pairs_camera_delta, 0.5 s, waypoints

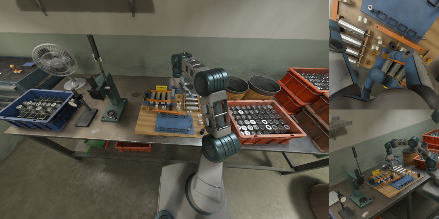R 81 -117 831, 0 64 77, -92 -31 26, 83, tips 0 -126 136, 31 0 158, 0 -24 99, -31 0 157. Base. Head 4 50. Camera 1543, 0 -64 -77

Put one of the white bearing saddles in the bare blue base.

position x=+71 y=-8 z=+31 rotation rx=-0.1 ry=+21.9 rz=+27.3 thumb thumb_x=+0 thumb_y=-1 thumb_z=-1 index index_x=+0 index_y=+0 index_z=+0 middle middle_x=+0 middle_y=+0 middle_z=+1 ring ring_x=+0 ring_y=+0 ring_z=+0 | base forward=+0 left=+0 turn_left=+0.0
